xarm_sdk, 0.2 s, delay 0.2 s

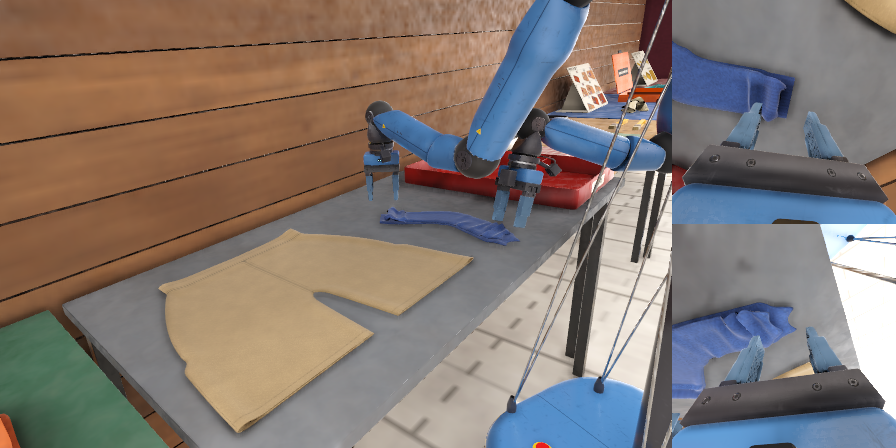R 244 144 56, -5 29 -95, -100 4 7, 60. L 552 306 74, 0 0 -100, 57 82 0, 60. Base. Camera -485 921 458, 85 -38 -36, -43 -90 -8
right.set_servo_cartesian([244.0, 143.6, 56.1, 176.0, 17.0, -93.4])
right.set_gripper_position(544)
left.set_servo_cartesian([552.0, 306.0, 73.6, -179.9, -0.1, 145.2])
left.set_gripper_position(543)
base.move(0.0, 0.0, 0.0)

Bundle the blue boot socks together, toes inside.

right.set_servo_cartesian([246.1, 140.6, 55.7, 176.0, 16.9, -93.3])
left.set_servo_cartesian([554.2, 301.8, 73.6, -179.8, -0.1, 145.2])
base.move(-1.1, 1.3, 0.1)
